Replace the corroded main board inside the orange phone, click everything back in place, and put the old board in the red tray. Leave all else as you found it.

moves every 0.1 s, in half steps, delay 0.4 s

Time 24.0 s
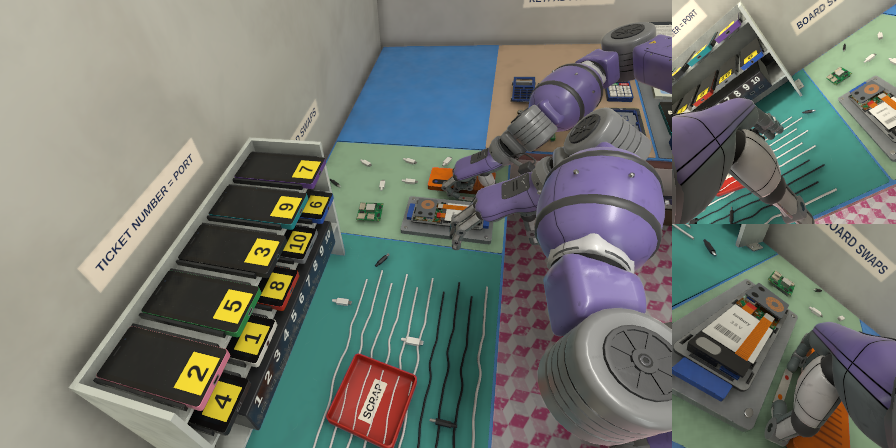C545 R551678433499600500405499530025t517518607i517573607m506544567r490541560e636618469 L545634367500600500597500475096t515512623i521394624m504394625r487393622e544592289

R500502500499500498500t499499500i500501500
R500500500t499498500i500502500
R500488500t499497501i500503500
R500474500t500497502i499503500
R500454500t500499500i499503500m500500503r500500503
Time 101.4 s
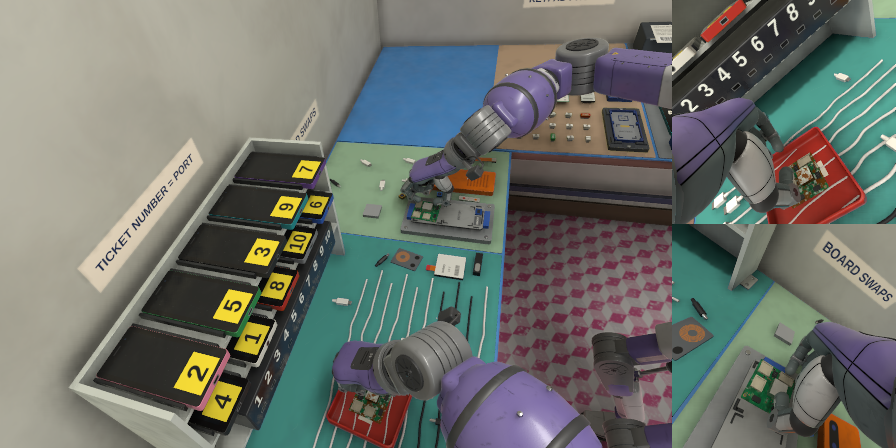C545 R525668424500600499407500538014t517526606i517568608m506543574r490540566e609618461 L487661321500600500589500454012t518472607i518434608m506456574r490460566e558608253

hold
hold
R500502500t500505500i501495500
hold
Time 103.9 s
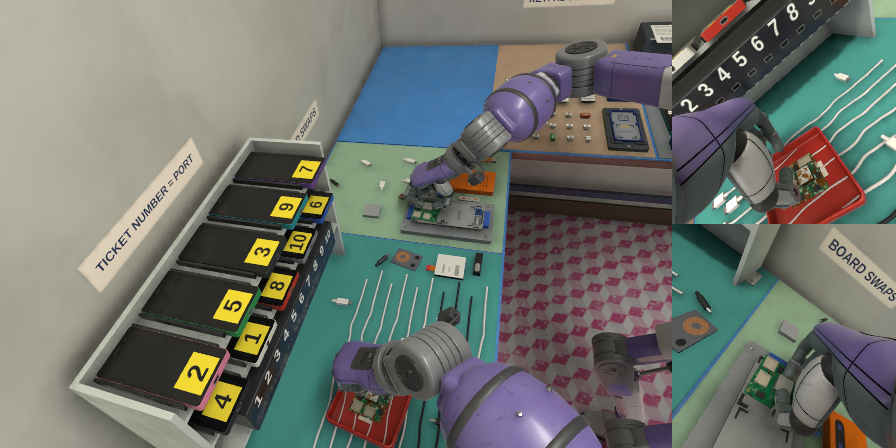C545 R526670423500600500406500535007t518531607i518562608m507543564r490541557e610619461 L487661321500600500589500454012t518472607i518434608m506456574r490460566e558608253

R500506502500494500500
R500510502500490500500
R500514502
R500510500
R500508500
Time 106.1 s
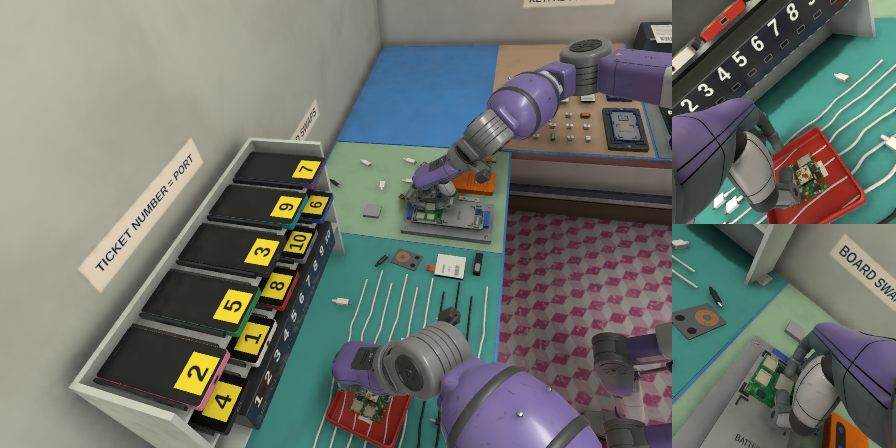C545 R527671423500600500404500526010t518529606i518564608m507544563r490542556e612619462 L487661321500600500589500454012t518472607i518434608m506456574r490460566e558608253

R500496500t499497500i499503499m500500505r500499505
R500486498500498500500t499492500i499508499
R500474494500494500500t498488502i498513501
R501478482500478500500t497486506i498513506e503484505
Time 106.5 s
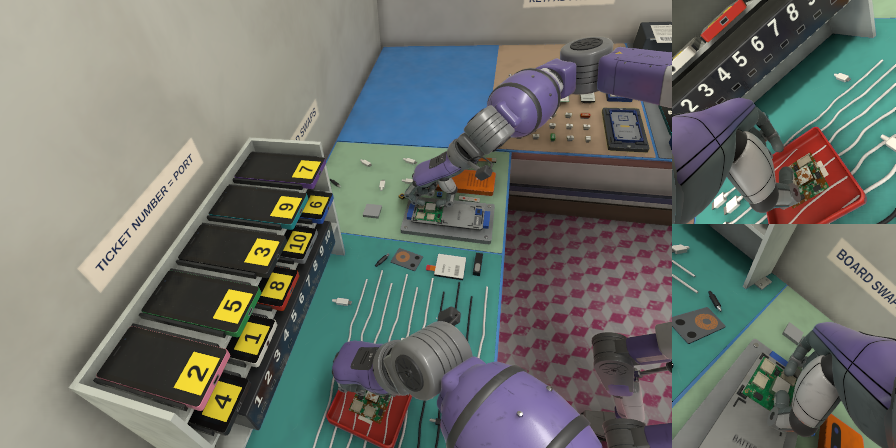C545 R527669423500600500404500526012t518528606i518566608m507544568r490541560e612618462 L487661321500600500589500454012t518472607i518434608m506456574r490460566e558608253

R504488466500460500500t498491506e505486505
R507496448498440500500e503492503
R508500436498428500500e498496500
R507500430500420500500
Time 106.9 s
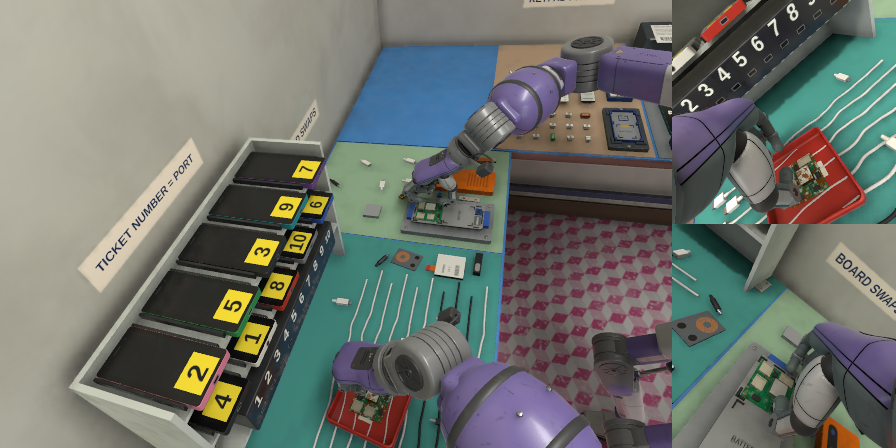C545 R527667423500600500403500526020t517523606i517572607m507544574r490540566e612617462 L487661321500600500589500454012t518472607i518434608m506456574r490460566e558608253

R510500428500418500500
R507500430500418500500
R507500432500420500500
R508500428498418500500
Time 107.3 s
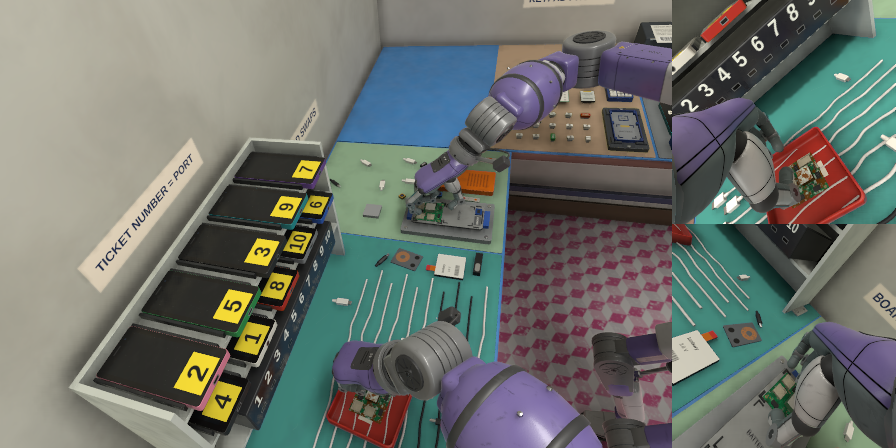C545 R528665413500600500401500486037t515511613i515582613m507544574r490540566e612615463 L487661321500600500589500454012t518472607i518434608m506456574r490460566e558608253

R509500432498422500500
R508502442500434500500e456508468
R505508456500448502500e460506469
R502518476500470500500
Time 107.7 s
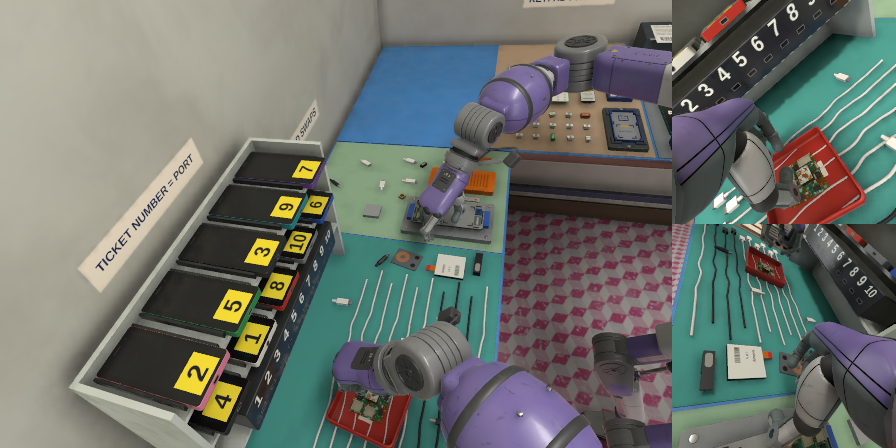C545 R530665398500600501425500434037t515511613i515582613m507544574r490540566e606616459 L487661321500600500589500454012t518472607i518434608m506456574r490460566e558608253

R502528490500488500500
R502522499
hold
hold
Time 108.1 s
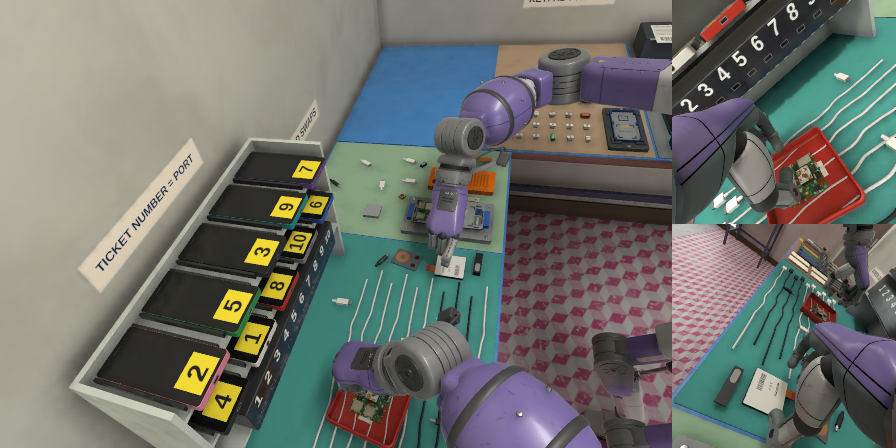C545 R531665386500600500464500407037t515511613i515582613m507544574r490540566e597618453 L487661321500600500589500454012t518472607i518434608m506456574r490460566e558608253

hold
R500512502
R500526502
R500532502
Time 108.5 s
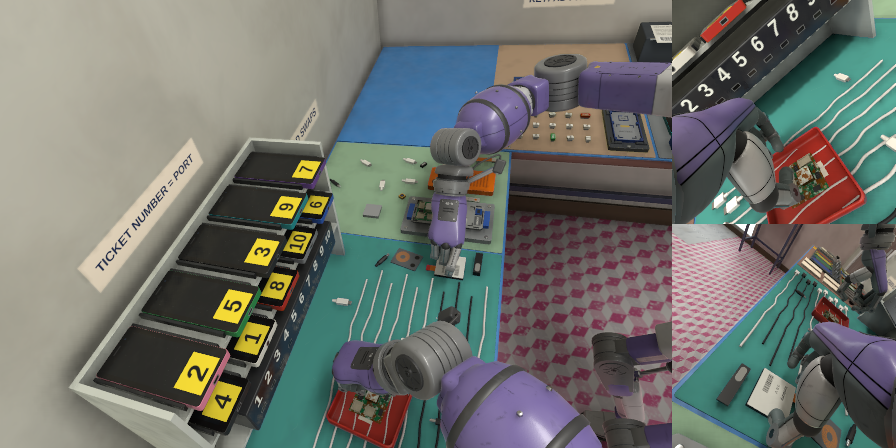C545 R532669385500600500469500405037t515511613i515582613m507544574r490540566e596620451 L487661321500600500589500454012t518472607i518434608m506456574r490460566e558608253

R500530500
R500524500
R500518500
R500510500
R500508500
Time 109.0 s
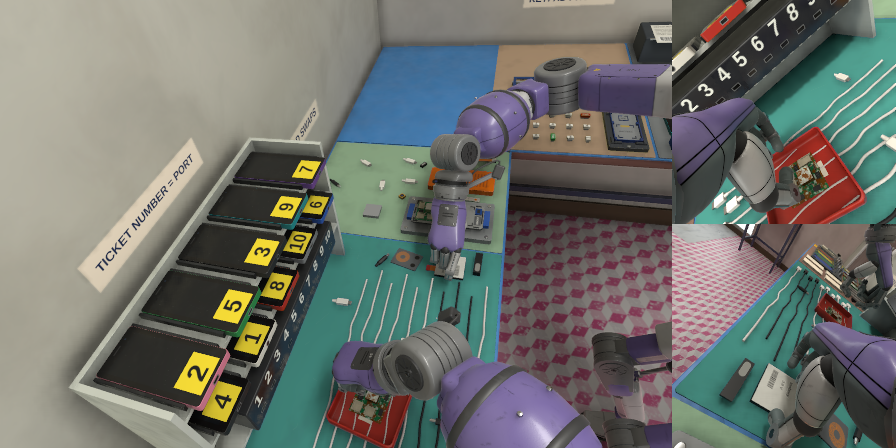C545 R532673385500600500469500405037t515511613i515582613m507544574r490540566e597622451 L487661321500600500589500454012t518472607i518434608m506456574r490460566e558608253

hold
hold
Rt501506495i501495495
hold
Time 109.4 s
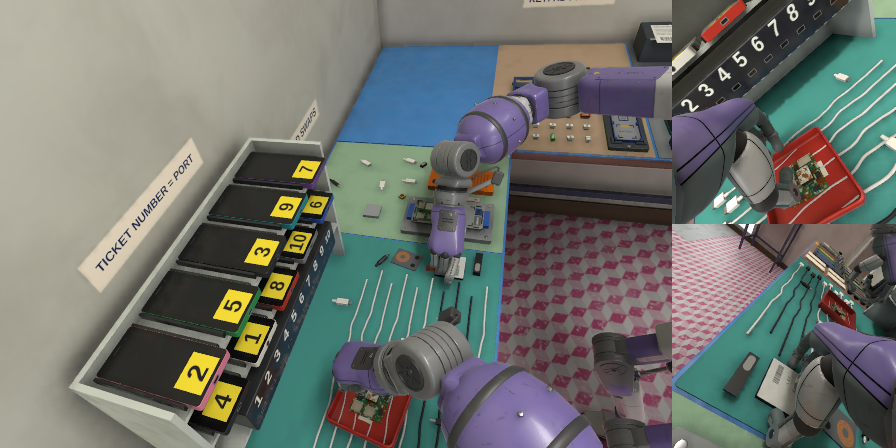C545 R532676385499600500469500405037t515511612i515582613m507544574r490540566e597623451 L487661321500600500589500454012t518472607i518434608m506456574r490460566e558608253

R500506500i501495496
Rt500501502i500497501
Rt499505502i500492501m500500497r500500497
Rt500509501i501489500
R500504500m500500497r500500497
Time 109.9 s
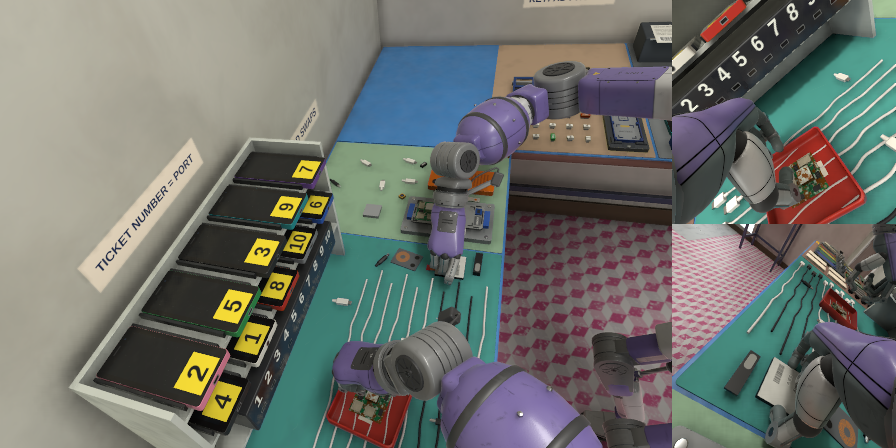C545 R532677385500600500469500405032t516515609i516580609m507544574r490540566e597624451 L487661321500600500589500454012t518472607i518434608m506456574r490460566e558608253

Rt500506499i501494498m500500497r500500497
Rt499503499i500497499m500500497
Rm500500497r500501498
hold
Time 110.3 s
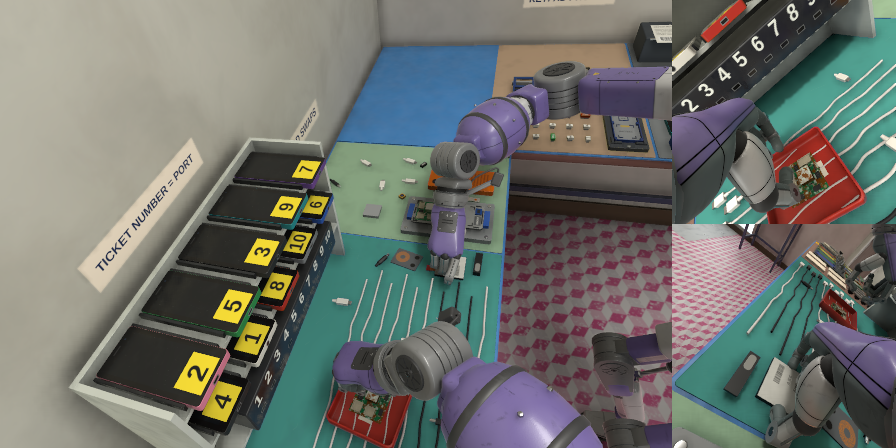C545 R532677385500600500469500405031t515515610i515579611m507544572r490540563e597624451 L487661321500600500589500454012t518472607i518434608m506456574r490460566e558608253

hold
Rm500500501r500500501
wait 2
R500502502t500502500i500498500
R500500502t501500500i500499500m500500499r500500499
Rt500499502i500501502
R500498500t499499502i500501503
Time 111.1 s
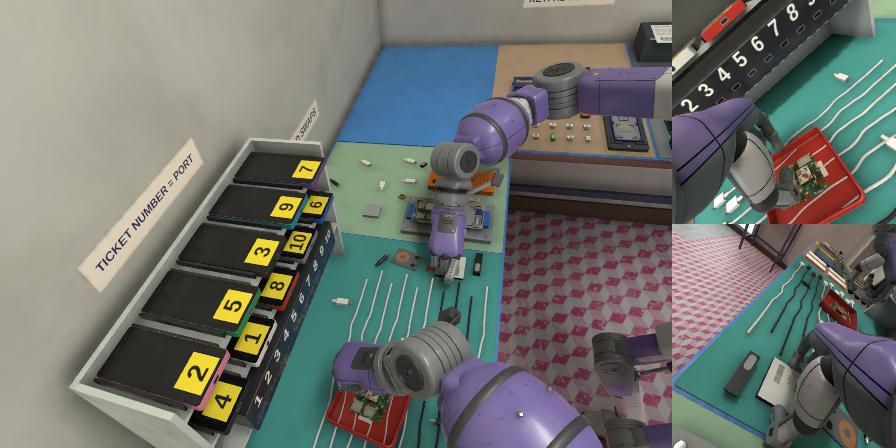C545 R532677385500600500469500405033t515514609i515579610m507544568r490541561e597624451 L487661321500600500589500454012t518472607i518434608m506456574r490460566e558608253

R502486500
R500474500t499499502
R500462500t500500501i500501501m500500501r500500501
R500460500t501499501m500500503r500499503
R500474502m500499505r500499504
Rt500499500m500500505r500500504
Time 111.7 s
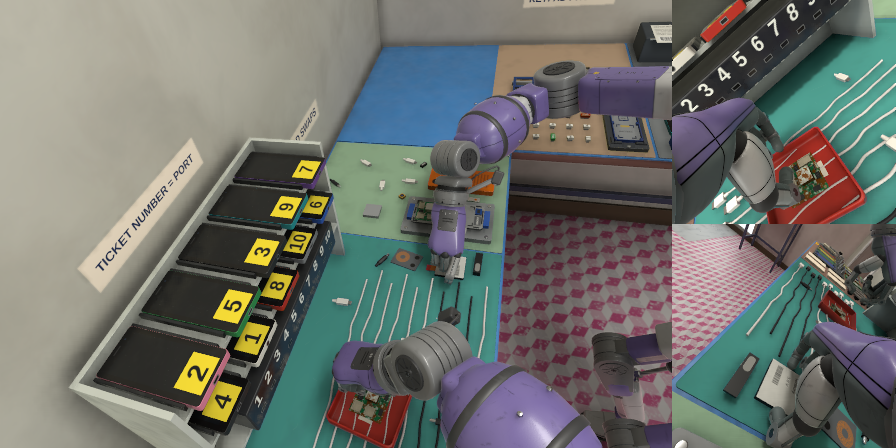C545 R532675385500600500469500405035t515513611i515581613m507544567r490541560e597623451 L487661321500600500589500454012t518472607i518434608m506456574r490460566e558608253

Rr500500503
Ri500501500
R500502500m500500501
R500514498e500498500
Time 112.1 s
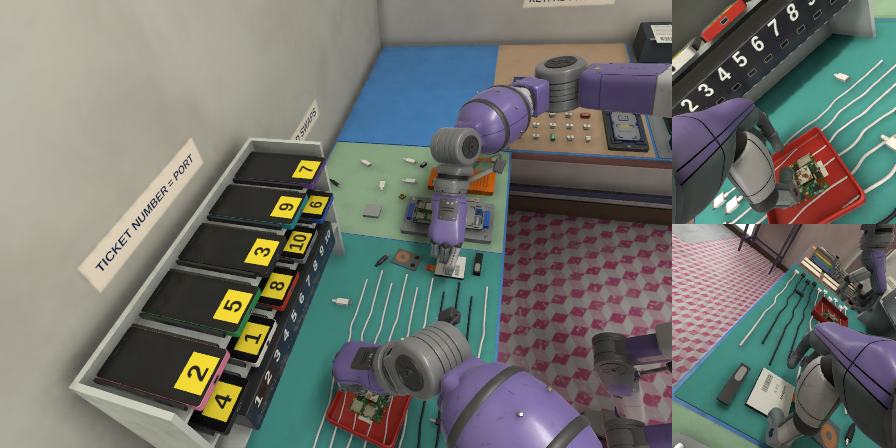C545 R532669385500600500469500405036t515512613i515582614m507543571r490540564e596620451 L487661321500600500589500454012t518472607i518434608m506456574r490460566e558608253

R502526499
R502532500
R500532500
R500528500
R500520500
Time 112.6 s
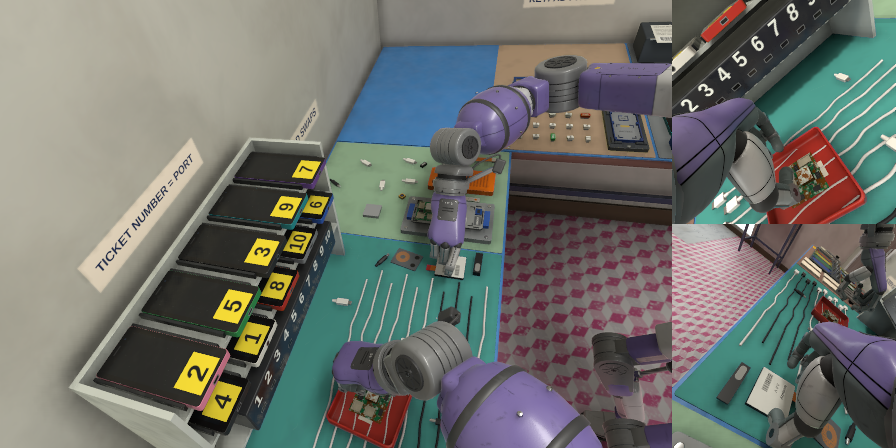C545 R532670385500600500469500405037t515511612i515582614m507544574r490540566e596620451 L487661321500600500589500454012t518472607i518434608m506456574r490460566e558608253

R500510500
hold
hold
Rt501505495i501495494
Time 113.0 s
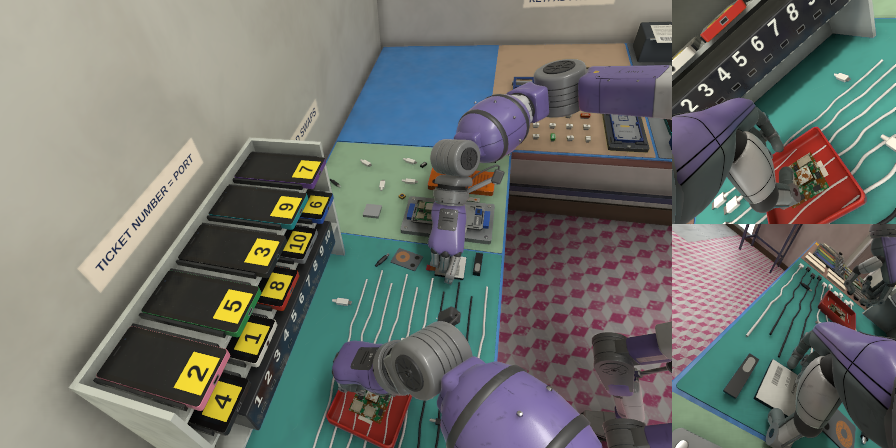C545 R532676385500600500469500405037t515511612i515583614m507544574r490540566e597623451 L487661321500600500589500454012t518472607i518434608m506456574r490460566e558608253

R500510500
R500508500t501504496i501495496
Rt499502502i499497502
Rt499502503i500496502m500500498r500500498
Rm500500497r500500497
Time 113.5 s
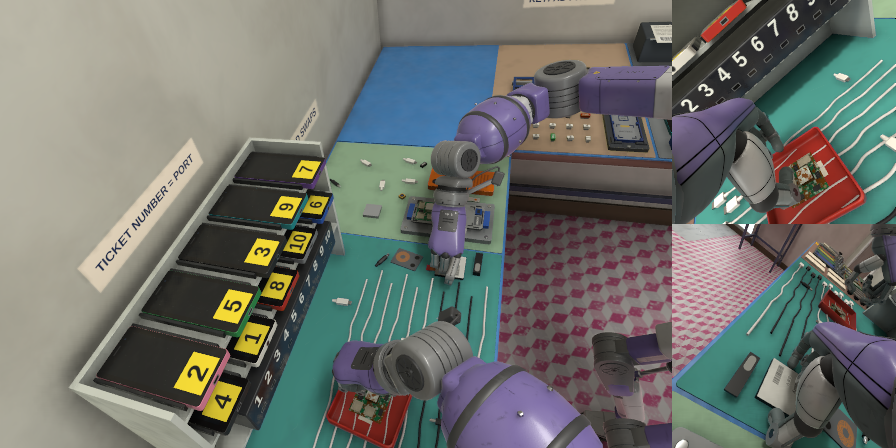C545 R532676385499600500469500405037t515511612i515582613m507544574r490540566e597623451 L487661321500600500589500454012t518472607i518434608m506456574r490460566e558608253

Rt500503501m500500497
Rm500500497r500501498
hold
hold
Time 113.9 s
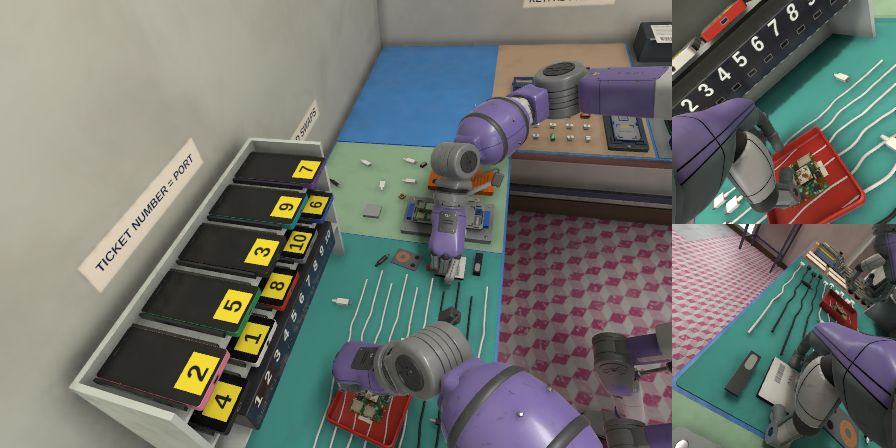C545 R532677385500600500469500405032t515514610i515580610m507544573r490540565e597623451 L487661321500600500589500454012t518472607i518434608m506456574r490460566e558608253

R500506500
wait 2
R502504500t500501500i500498500
R502502500t500501500i500500501
Rt500499502i500501502
R500498502i500502503
R500488500t500499502i500501502
R500474500t499499502
R500462500t500499501m500500501r500500501
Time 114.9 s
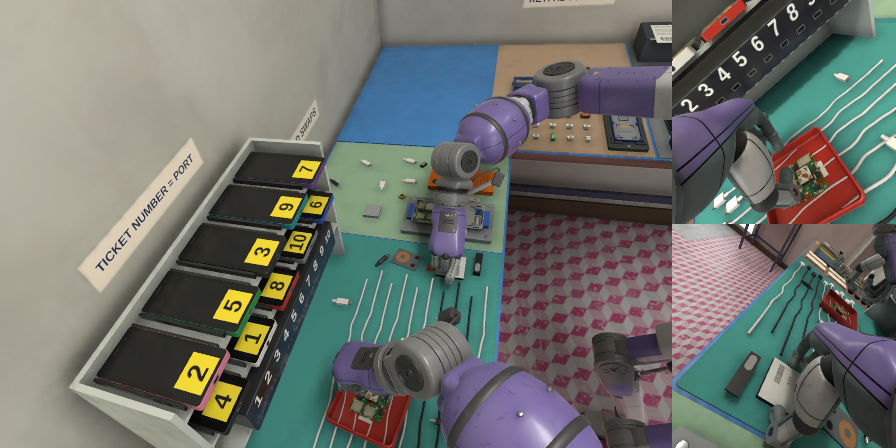C545 R532677385500600500469500405033t515514610i515580611m507544569r490541562e597623451 L487661321500600500589500454012t518472607i518434608m506456574r490460566e558608253

R500460502i500501500m500500503r500499502
R500474500t500499500m500500504r500499503
hold
Rr500500502
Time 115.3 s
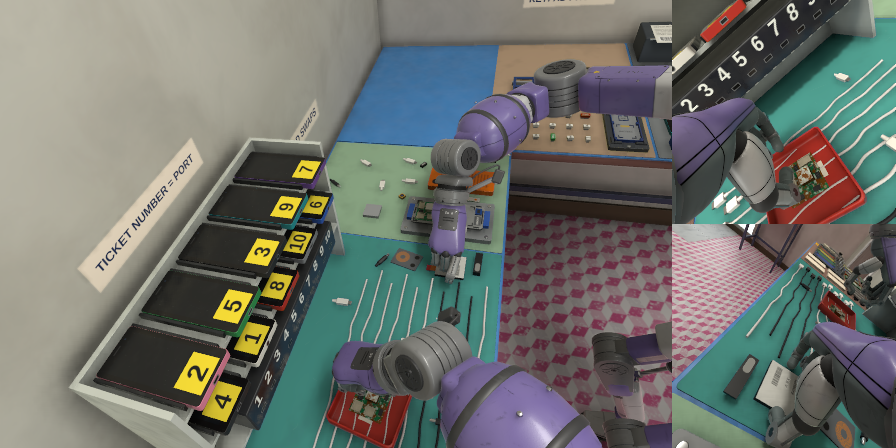C545 R532674385500600500469500405035t515513612i515581613m507544569r490541562e597622451 L487661321500600500589500454012t518472607i518434608m506456574r490460566e558608253

Rm500500501
R500502500
R500514502
R500526502
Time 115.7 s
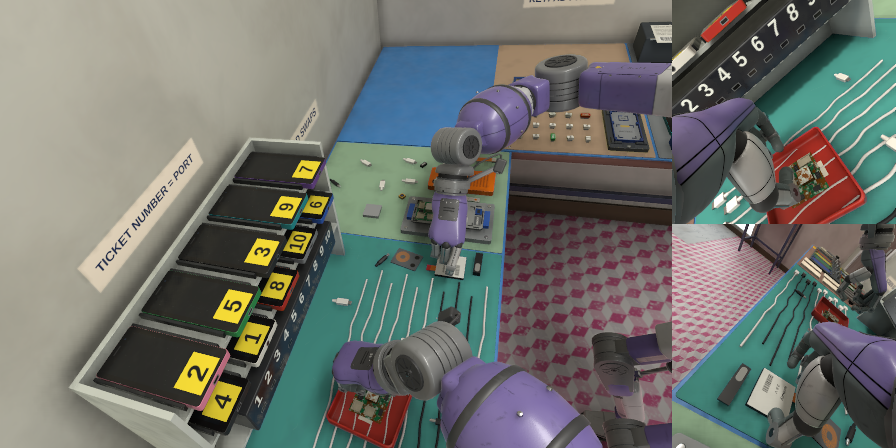C545 R532669385500600500469500405036t515512613i515582613m507544573r490540565e597620452 L487661321500600500589500454012t518472607i518434608m506456574r490460566e558608253

R500532500
R500534500
R500528500e500506498
R502520500
hold
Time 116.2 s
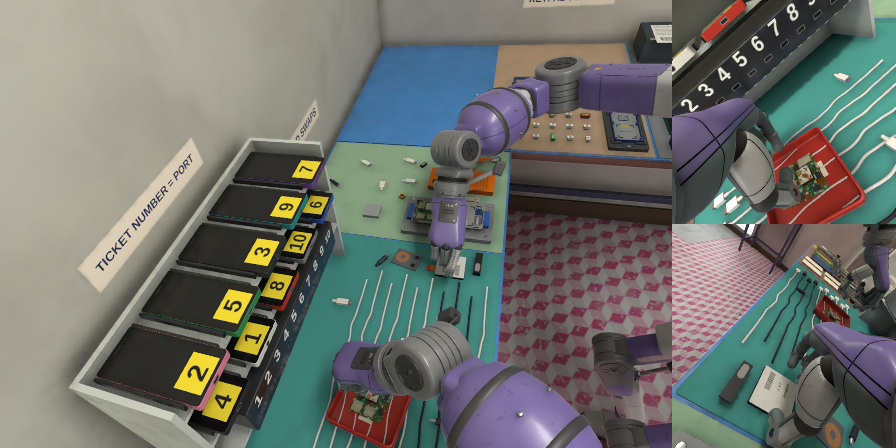C545 R532671385500600500469500405036t515512613i515582613m507544574r490540566e597621451 L487661321500600500589500454012t518472607i518434608m506456574r490460566e558608253

R500510500
hold
Ri499500501
Rt501503496i500497496
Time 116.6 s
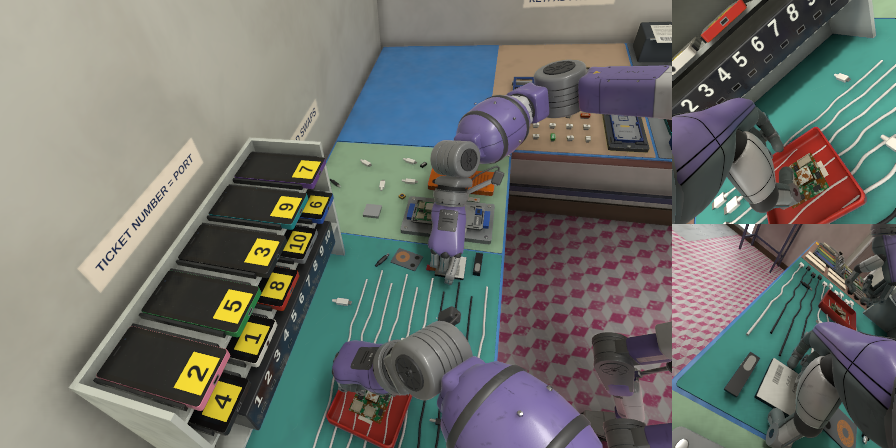C545 R532676385500600500469500405037t515511612i515582613m507544574r490540566e597623451 L487661321500600500589500454012t518472607i518434608m506456574r490460566e558608253

Rt501505495i500495495
R500510500t501505495i501495495
Rt499501501i500498500
Rt499504502i500494501m500500498r500500498
Rt500508501i501490500m500500497r500500497
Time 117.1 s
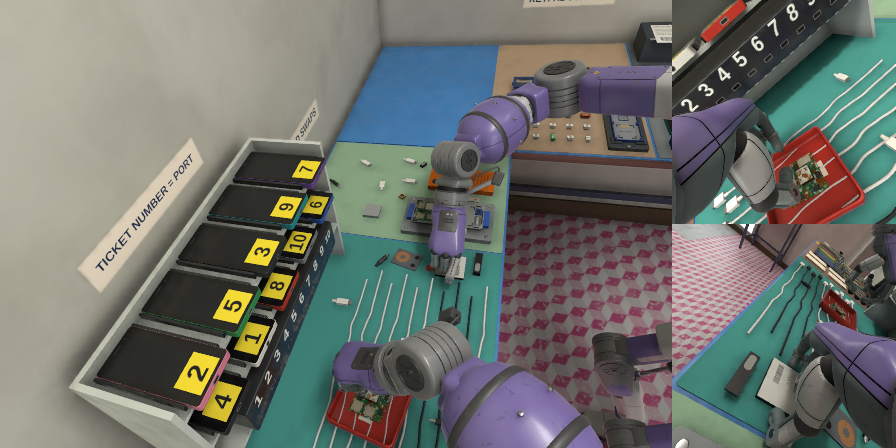C545 R532677385500600500469500405034t515513610i515581611m507544574r490540566e597623451 L487661321500600500589500454012t518472607i518434608m506456574r490460566e558608253

Rt500510500i501489498m500500497r500500497
Rt501510498i502489497m500500497r500500497
R502506500t500506499i501493498m500500497r500500497
Rt500503499i501496499m500500497r500500497
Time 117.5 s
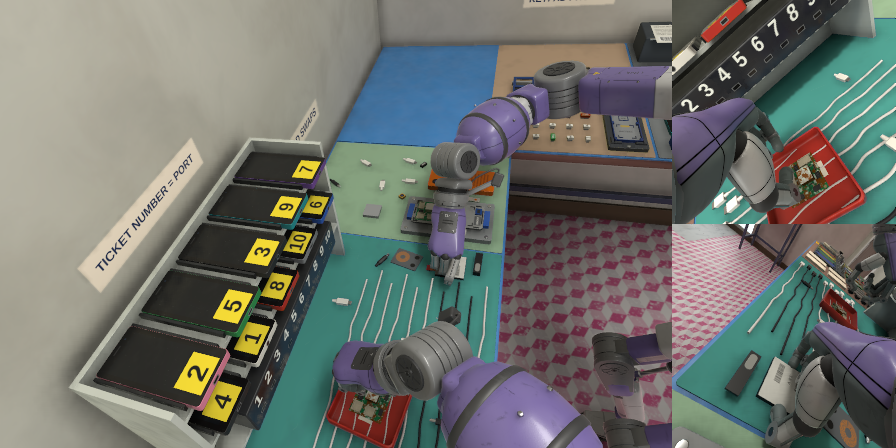C545 R532677385500600500469500405032t515515609i515579610m507544573r490540565e597623451 L487661321500600500589500454012t518472607i518434608m506456574r490460566e558608253

Rr500501498
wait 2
R501494502m500500501r500500501
R501480502
R500456500t500504500
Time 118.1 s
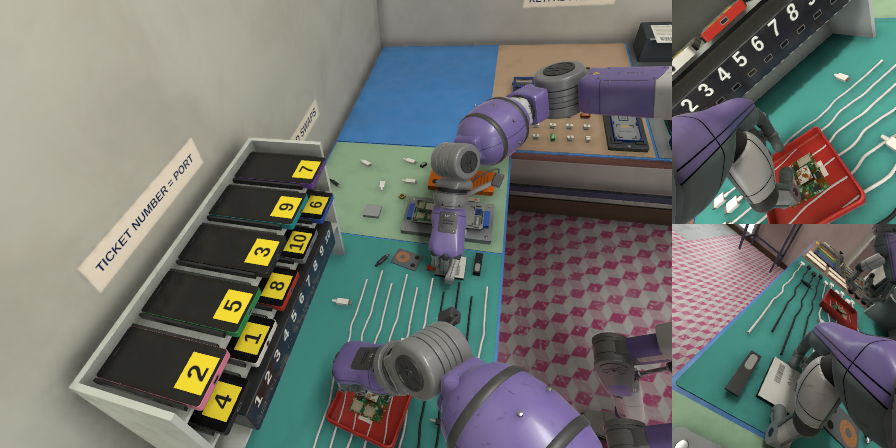C545 R532677385500600500469500405032t515514608i516579609m507544567r490541559e597623451 L487661321500600500589500454012t518472607i518434608m506456574r490460566e558608253

R501438502t500504500i500496499r500500501
R506440518t500505499
R512454536t500506499i500495499m500500499r500500499
R519474565i501494498m500500498e537482532
R529492588t501507499r500501498e554486540
